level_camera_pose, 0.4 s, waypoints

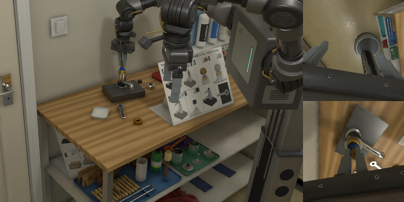R -80 903 1940, 0 100 0, 94 0 -33, 11. L 91 519 990, 0 100 0, -12 0 99, 110. Base. Camera 1890, 4 50 87, 100 -8 0
R480726735500600500594500467011 L523630497500600500488500599110 B500500500

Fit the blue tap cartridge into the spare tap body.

R480728735500600500594500467034
